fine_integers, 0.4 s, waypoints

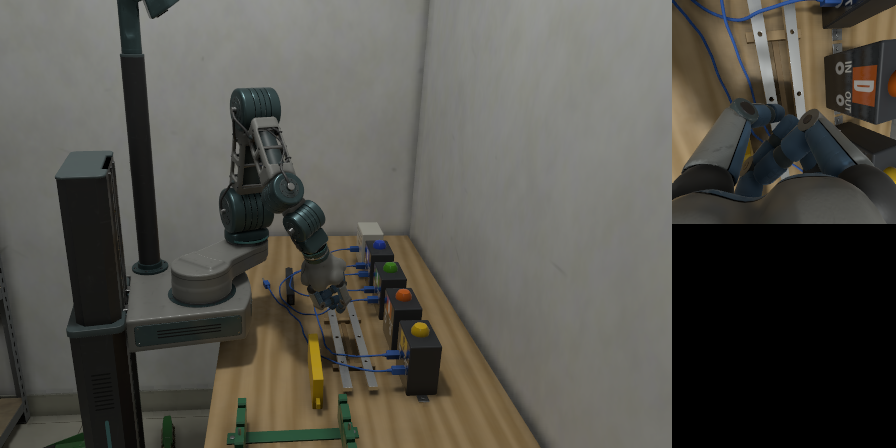R 370 -77 118, 36 16 -92, 48 -88 3, 4, tips 0 -12 157, -23 0 98, 0 11 157, 10 0 138. Base. Camera 7 -1229 770, 28 90 -34, 96 -28 4
36954,-7653,11849,-29145,-7485,-6060,423,0,-1183,15747,-2293,0,9837,0,1141,15734,1047,0,13770,0,0,0

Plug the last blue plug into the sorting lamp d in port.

34987,6522,11852,-25716,-14153,-5321,406,0,-1189,15746,-2330,0,9887,0,1153,15733,1147,0,13705,9,0,2
